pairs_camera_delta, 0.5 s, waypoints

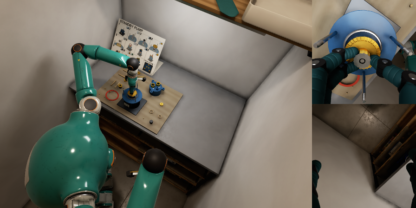R -29 298 752, -11 57 82, -16 -82 55, 126, tips 0 -75 146, 12 74 147, -12 74 147. L -155 -85 1250, -11 57 81, -2 82 -58, 13, tips 0 16 145, 12 -16 146, -12 -13 146. Base. Camera 1145, 11 -57 -82

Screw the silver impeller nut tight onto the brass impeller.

R: position x=+0 y=+0 z=+0 | L: position x=+1 y=-1 z=+0 rotation rx=-1.9 ry=+9.9 rz=+13.3 grip=-13 thumb thumb_x=+0 thumb_y=-26 thumb_z=-15 index index_x=+0 index_y=+21 index_z=-10 middle middle_x=+0 middle_y=+18 middle_z=-8 | base forward=+0 left=+0 turn_left=+0.0
